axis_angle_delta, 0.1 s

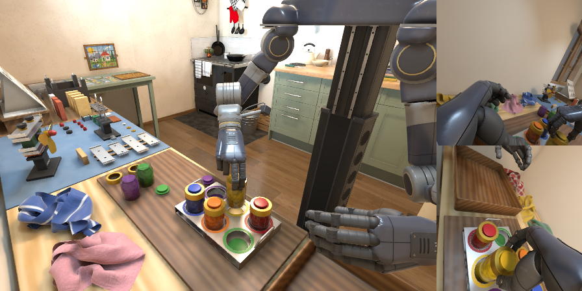R 414 -15 144, 0 1 -100, 56 83 1, 50, tips 14 14 124, 24 79 125, 6 79 125, -10 43 56, -22 42 51. L 436 252 237, 6 -92 -38, -95 6 -31, 76, tips 15 -1 124, 21 -92 125, 4 -93 125, -12 -92 121, -27 -94 107. Base. Camera 757 375 524, -52 -72 -47, -81 59 0

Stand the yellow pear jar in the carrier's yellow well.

right position: 0.0 0.0 -0.1; rotation: 0.00 -1.00 -0.03 0.2; gripper: 3.4; thumb: 0.2 3.6 -1.0; index: -0.2 -1.8 -0.3; middle: 0.0 -1.5 -0.4; ring: 0.0 0.0 0.0; little: 0.0 0.0 0.0
left position: 0.0 0.0 0.0; gripper: 7.6; thumb: 0.0 0.0 0.0; index: 0.0 0.0 0.1; middle: 0.0 0.0 0.0; little: 0.0 0.0 0.0
base: 0.0 0.0 0.0
